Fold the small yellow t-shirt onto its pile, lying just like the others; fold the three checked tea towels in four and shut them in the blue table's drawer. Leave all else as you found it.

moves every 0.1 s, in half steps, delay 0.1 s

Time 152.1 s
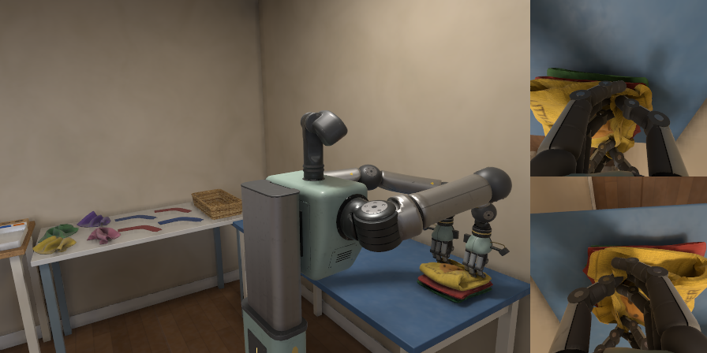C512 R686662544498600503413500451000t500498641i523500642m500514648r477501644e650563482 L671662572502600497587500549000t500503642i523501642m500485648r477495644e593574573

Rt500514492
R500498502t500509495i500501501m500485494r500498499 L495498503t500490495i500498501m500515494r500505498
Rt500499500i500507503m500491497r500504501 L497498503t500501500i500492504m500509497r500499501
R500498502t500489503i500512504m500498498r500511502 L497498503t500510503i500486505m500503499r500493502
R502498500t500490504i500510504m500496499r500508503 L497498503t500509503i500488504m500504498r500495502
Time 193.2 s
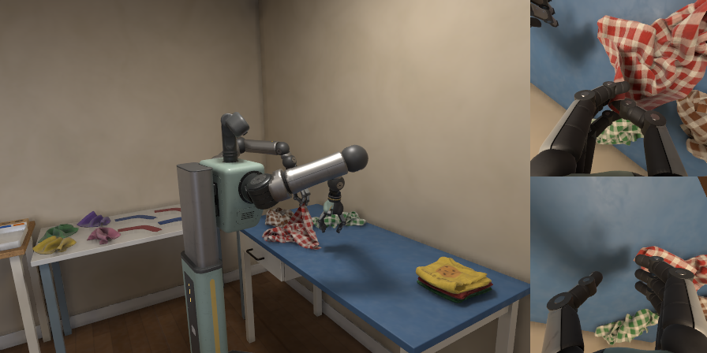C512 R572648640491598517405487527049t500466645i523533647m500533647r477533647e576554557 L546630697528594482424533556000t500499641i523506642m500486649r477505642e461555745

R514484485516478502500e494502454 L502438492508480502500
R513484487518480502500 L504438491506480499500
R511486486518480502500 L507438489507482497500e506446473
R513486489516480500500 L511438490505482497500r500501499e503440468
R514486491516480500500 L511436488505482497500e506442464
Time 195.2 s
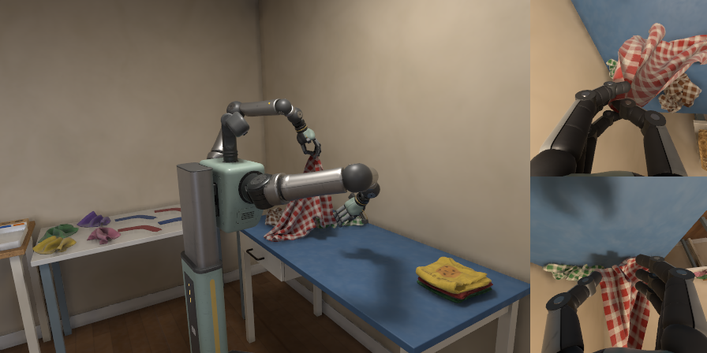C512 R586636635466573559412497453050t500465645i523533647m500533647r477533647e570564527 L562565689545586524411544509000t500499641i523507642m500487649r477506641e462508704

R501494502509494498500 L506468499503492495500
R500496502506496499500 L502482499
L500492500500498498500
R498498501 L498496501
hold
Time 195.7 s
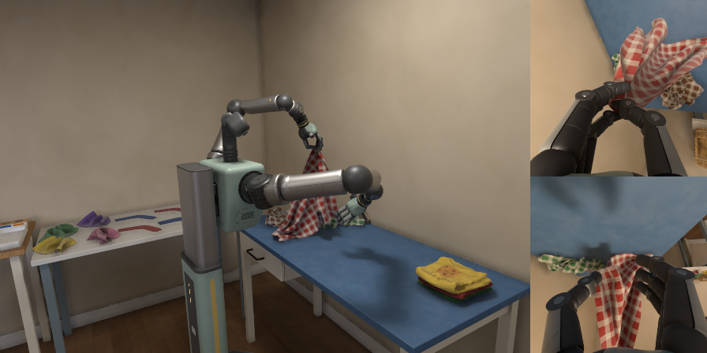C512 R587636635464571561414500449050t500465645i523533647m500533647r477533647e570565527 L563560689546585527411546506000t500499641i523507642m500487649r477506641e463506700

hold
hold
hold
R495498503 L493500503
L493500504
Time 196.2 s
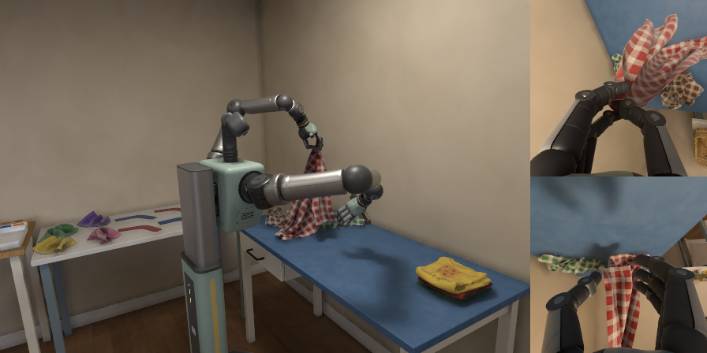C512 R587636635464571561414500449050t500465645i523533647m500533647r477533647e570565527 L563560689546585527411546506000t500499641i523507642m500487649r477506641e462506701

R495498503
hold
hold
hold
hold
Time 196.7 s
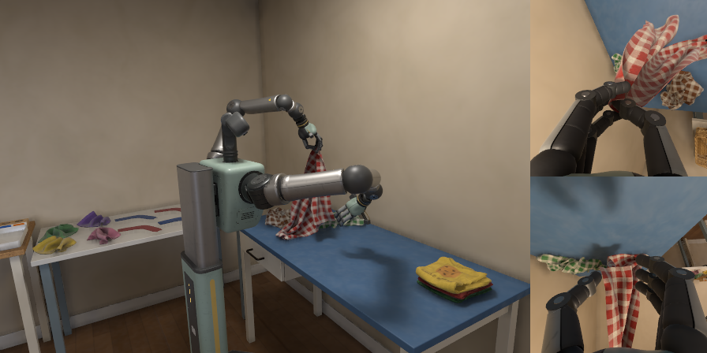C512 R586636636464571561414500449050t500465645i523533647m500533647r477533647e570565527 L563560689546585527411546506000t500499641i523507642m500487649r477506641e462506701

hold
hold
hold
hold
hold
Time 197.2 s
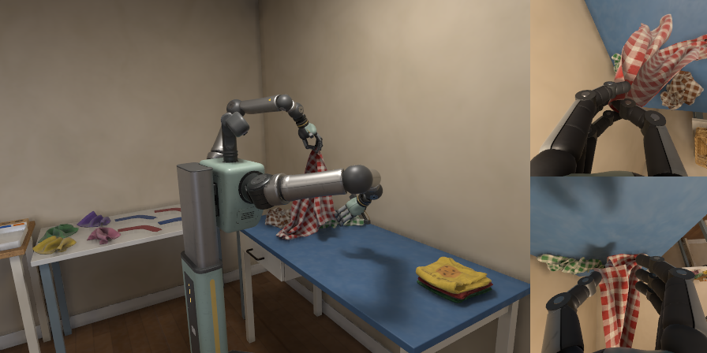C512 R586636636464571561414500449050t500465645i523533647m500533647r477533647e570565527 L563560689546585527411546506000t500499641i523507642m500487649r477506641e462506701

hold
hold
hold
hold
hold
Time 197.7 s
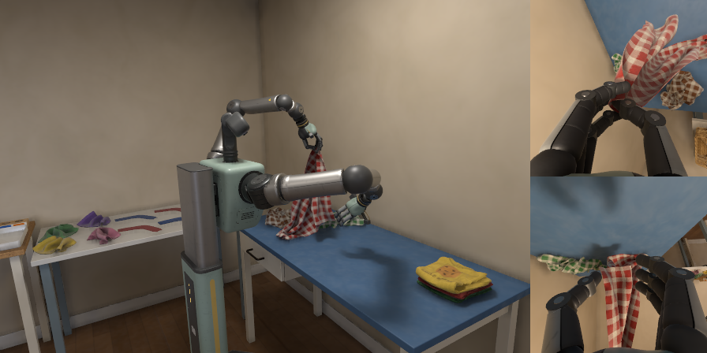C512 R586636636464571561414500449050t500465645i523533647m500533647r477533647e570565527 L563560689546585527411546506000t500499641i523507642m500487649r477506641e462506701

hold
hold
hold
hold
hold
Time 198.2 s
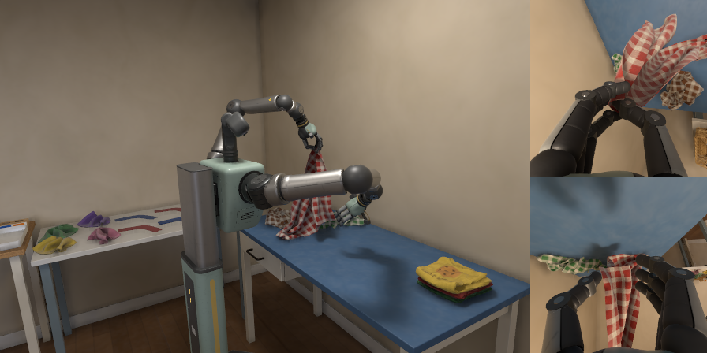C512 R586636636464571561414500449050t500465645i523533647m500533647r477533647e570565527 L563560689546585527411546506000t500499641i523507642m500487649r477506641e462506701

hold
hold
hold
hold
hold
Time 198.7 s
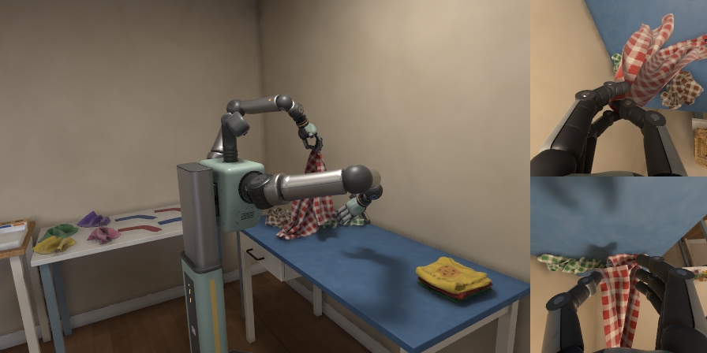C512 R586636636464571561414500449050t500465645i523533647m500533647r477533647e570565527 L563560689546585527411546506000t500499641i523507642m500487649r477506641e462506701

hold
hold
hold
hold
hold
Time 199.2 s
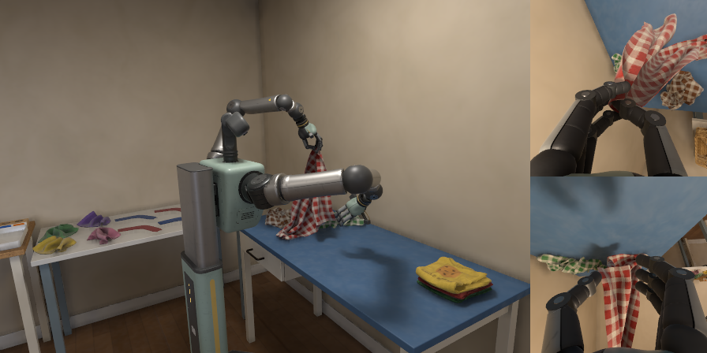C512 R586636636464571561414500449050t500465645i523533647m500533647r477533647e570565527 L563560689546585527411546506000t500499641i523507642m500487649r477506641e462506701

hold
hold
hold
R502496511500496500500
R509494523502492500500
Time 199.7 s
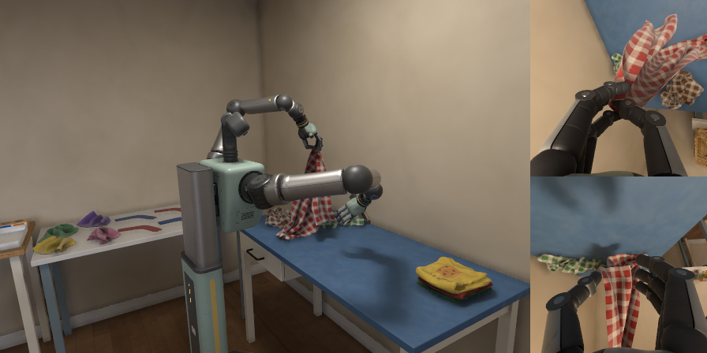C512 R587635636463571561414500448050t500465645i523533647m500533647r477533647e571565528 L563560689546585527411546506000t500499641i523507642m500487649r477506641e462506701

R518492539503488503500
R524490555505482505500
R526490566505476505500
R522492571507472506500
R513492567507472506500
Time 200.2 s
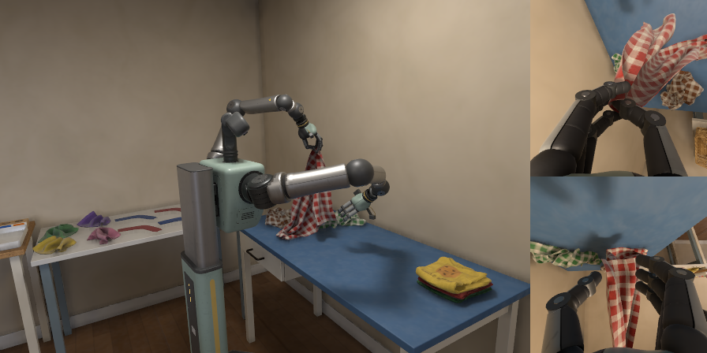C512 R593633651449566555426499433050t500465645i523533647m500533647r477533647e578563550 L563561689546585527411546506000t500499641i523507642m500487649r477506641e462506701

R506494563507472506500
R499494557507470506500
R492498552507472506500
R484498550507474506500
R475504544505480505500
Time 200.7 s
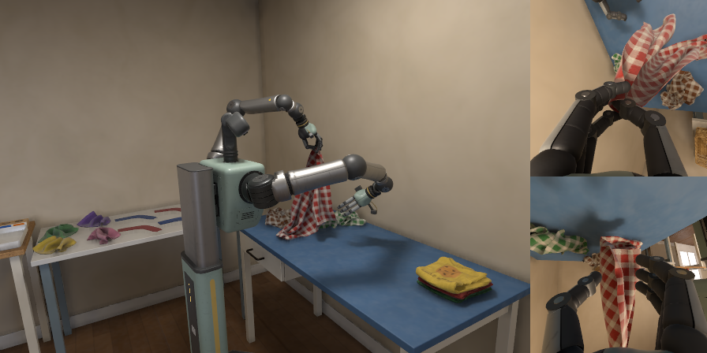C512 R592633666432559543446500416050t500465645i523533647m500533647r477533647e579565578 L563560689546585527411546506000t500499641i523507642m500487649r477506641e462506701

R465516535503488503500
R457530527
R450538521
R450538521
R456534521
